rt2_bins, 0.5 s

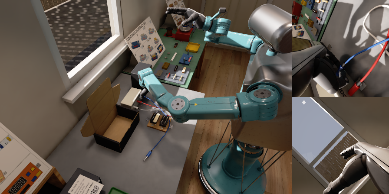R 522 62 1297, 53 84 12, 83 -54 16, 96, tips 15 -12 123, 21 106 124, 4 106 125. L 667 140 811, 30 31 -90, -6 95 31, 1, tips 20 -35 105, 19 -57 108, 6 -45 63. Base. Camera 230 875 1619, 35 -64 -69, -88 -47 -2

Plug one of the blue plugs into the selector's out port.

0 128 128 128 128 128 128 0 128 128 128 128 128 128 128 128 128 125 127 127 128 128 128 239 128 145 136 125 112 137 128 128 128 128 128 128
